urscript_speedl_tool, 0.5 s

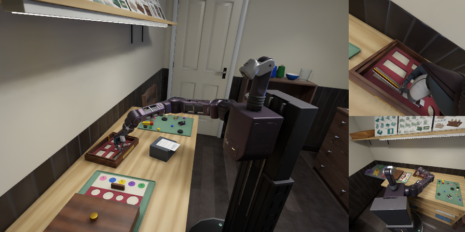R -245 628 921, 11 97 -21, -94 17 28, 2, tips 14 29 104, 14 50 105, 5 38 53, -9 36 47, -18 35 43. Base. Camera 669, 3 41 91, 100 -8 0

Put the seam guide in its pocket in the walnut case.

speedl(in_tool([-0.003, -0.003, 0.004, 0.00, 0.00, -0.02]), a=5)
rq_move(255)
set_thumb([0.000, 0.000, 0.000])
set_index([0.000, 0.000, 0.000])
set_middle([0.000, 0.000, 0.000])
set_ring([0.000, 0.000, 0.000])
set_little([0.000, 0.000, 0.000])
set_base([0.000, 0.000, 0.000])
